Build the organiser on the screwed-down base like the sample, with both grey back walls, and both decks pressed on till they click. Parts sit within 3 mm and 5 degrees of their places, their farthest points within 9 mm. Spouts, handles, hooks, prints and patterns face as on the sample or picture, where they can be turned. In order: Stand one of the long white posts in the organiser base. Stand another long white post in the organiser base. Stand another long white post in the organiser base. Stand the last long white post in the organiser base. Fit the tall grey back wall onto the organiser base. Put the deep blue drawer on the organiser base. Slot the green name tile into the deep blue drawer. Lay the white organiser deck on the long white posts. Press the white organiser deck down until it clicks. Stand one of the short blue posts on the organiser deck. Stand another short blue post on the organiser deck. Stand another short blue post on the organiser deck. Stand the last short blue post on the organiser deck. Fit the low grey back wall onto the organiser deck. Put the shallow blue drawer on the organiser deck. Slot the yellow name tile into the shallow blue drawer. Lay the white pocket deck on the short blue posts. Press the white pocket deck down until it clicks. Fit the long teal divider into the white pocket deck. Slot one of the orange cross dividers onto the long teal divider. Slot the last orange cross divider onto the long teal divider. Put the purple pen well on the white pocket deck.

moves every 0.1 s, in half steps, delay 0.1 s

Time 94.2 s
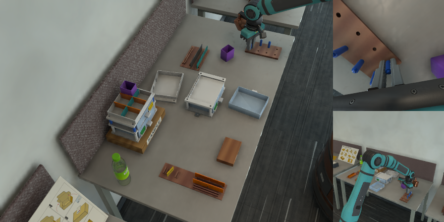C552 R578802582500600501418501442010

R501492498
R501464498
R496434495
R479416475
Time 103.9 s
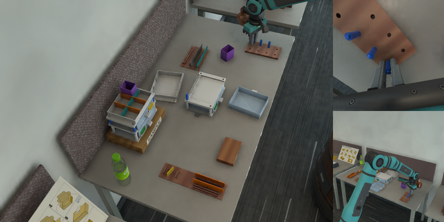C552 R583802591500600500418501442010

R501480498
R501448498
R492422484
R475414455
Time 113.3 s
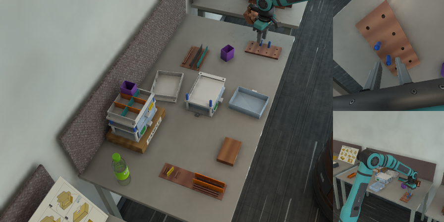C552 R592798587500600500430500429030

hold
hold
hold
R501498499499502501470
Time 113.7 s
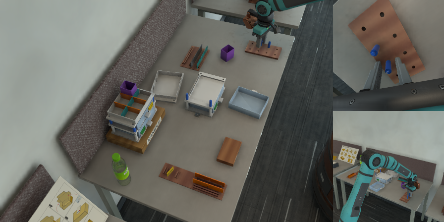C552 R592802587500600500430500429030

hold
hold
hold
hold
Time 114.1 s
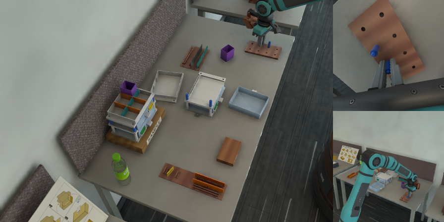C552 R592802587500600500429499430010

R500498500
R500480500
R500448500
R487424490501496501500
R463416472501492501500
R435428452500486500500
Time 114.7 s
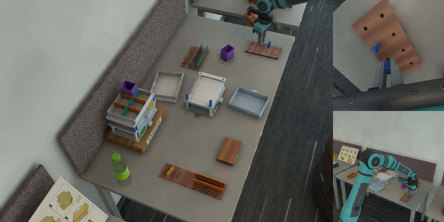C552 R591794586499600500430499429010

R415444435500484500500
R401456426500480500500
R396464422500480500500
R393470423500480500500
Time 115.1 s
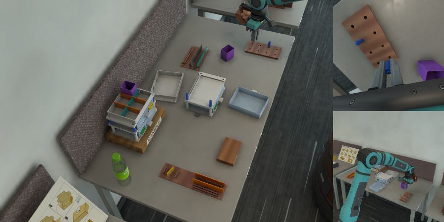C552 R577785576500600500437500423010

R394476421500480500500
R394480422498478501500
R393482421498478501500
R394486421498478501500
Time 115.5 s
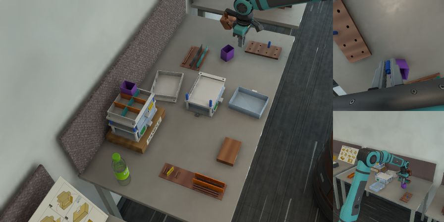C552 R559781563500600500447500415010

R394490422498480501500
R393492420501480502500
R393496421501480502500
R392500421501478502500
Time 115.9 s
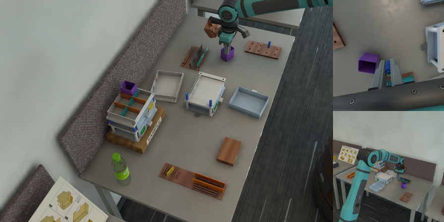C552 R541780551500600500457500410010

R394506421498478501500
R393508421498478501500
R393512421498480501500
R412510435500484500500
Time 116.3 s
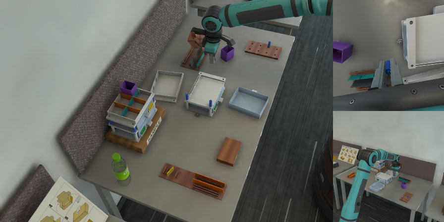C552 R523781538500600500469500405010

R447506458500490500500
R478500481
hold
hold
